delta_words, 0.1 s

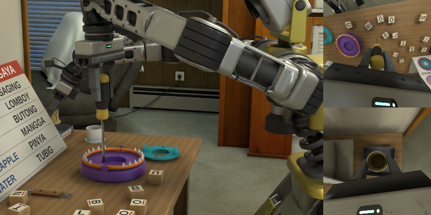R -354 442 1653, -52 85 1, 0 -1 100, 50. L -128 262 1139, 3 100 -2, -56 0 -83, 31. Base. Camera 522, 0 25 97, 100 -1 0

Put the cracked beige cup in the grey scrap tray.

R down 12 near 1 close 10 L right 0 close 10 B500500500
